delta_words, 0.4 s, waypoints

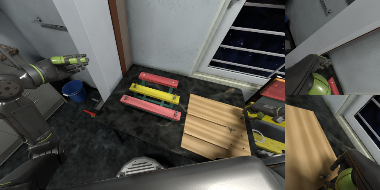R 655 604 305, 0 100 0, -25 0 97, 16, tips 15 25 124, 15 69 125, 6 43 74, -10 40 66, -21 39 60. L -218 230 353, 87 11 49, 49 -40 -78, 96, tips 15 12 123, 21 -106 124, 4 -106 125, -13 -107 122, -28 -104 102. Base. Head -8 52. Camera 662, 0 79 61, 100 0 0

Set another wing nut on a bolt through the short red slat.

R left 1 down 33 away 1 cw 1 tipleft 1 close 1t500500500i500500500m500500500r500500500l500500500 L right 0 tipaway 0 B500500500
